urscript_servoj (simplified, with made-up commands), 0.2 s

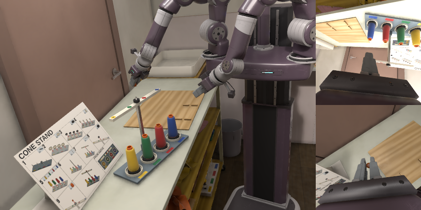R joints 44 -12 81 78 -76 35 -55, 247 -542 290, -15 -63 -77, -97 22 0, 13. L joints -41 9 63 86 104 42 -154, 272 -191 280, -12 -76 -63, 99 -16 1, 0. Torso joints 889. Base. Camera 1331 353 795, -74 -53 -42, -52 84 -13
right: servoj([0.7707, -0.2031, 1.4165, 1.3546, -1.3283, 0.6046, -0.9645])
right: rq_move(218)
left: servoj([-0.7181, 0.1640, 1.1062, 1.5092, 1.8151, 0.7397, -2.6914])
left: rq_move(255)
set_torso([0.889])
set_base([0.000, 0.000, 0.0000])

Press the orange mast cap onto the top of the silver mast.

right: servoj([0.6069, -0.1895, 1.3397, 1.3862, -1.2103, 0.6746, -0.9858])
right: rq_move(239)
left: rq_move(247)
set_base([0.000, 0.000, 0.0002])
